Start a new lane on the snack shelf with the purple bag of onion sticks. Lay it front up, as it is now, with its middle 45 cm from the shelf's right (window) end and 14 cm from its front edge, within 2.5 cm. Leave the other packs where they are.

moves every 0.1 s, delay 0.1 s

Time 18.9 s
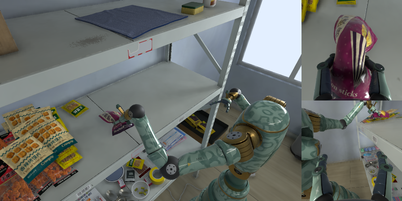C538 R596663451427507432432512573083t500450596i500549597e671699456 L468652417441569542560501580023t500515597i500481597e523657355

L542496532500500499500e498507522
L542497533
L541498533500500499500
L541499532499500499500
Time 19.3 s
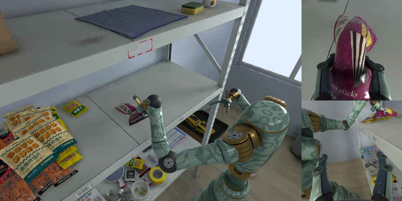C538 R596663451427507432432512573083t500450596i500549597e671699456 L486651432442570542559501580023t500515597i500481597e522659365

L541500532
L541500532500500499500e499491526
L541501532e498484522
L540504531500500499500e500483525
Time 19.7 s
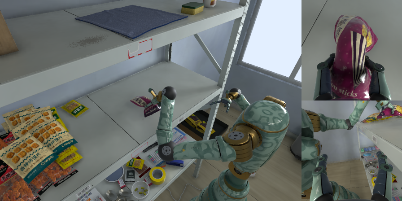C538 R596663451427507432432512573083t500450596i500549597e671699456 L503652447443571541559501581023t500515597i500481597e522656376

L540506531e502483527
L537512528500500499500e504488526
L533517524e505493523
L523520517e505499517
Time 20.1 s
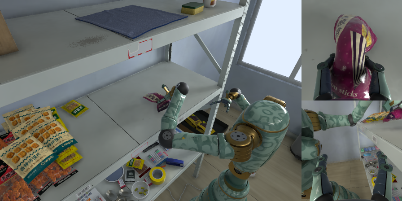C538 R596663451427507432432512573083t500450596i500549597e671699456 L519657460444572541559500581023t500515597i500481597e523650387

L513521509
L507517504
L504513502
L502507500
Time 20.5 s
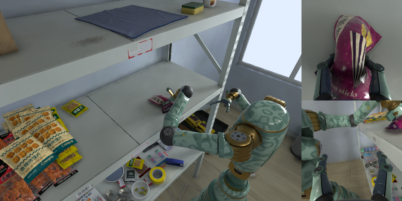C538 R596663451427507432432512573083t500450596i500549597e671699456 L523665463444572541559500581023t500515597i500481597e524653390

hold
hold
hold
hold
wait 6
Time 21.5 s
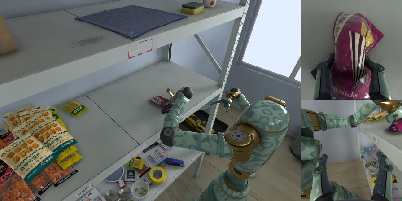C538 R596663451427507432432512573083t500450596i500549597e671699456 L523666463444572541559500581023t500515597i500481597e524654390

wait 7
Lt500497499
Lt500502501i500500501
Lt500517503i500486503
Lt500529500i500474500
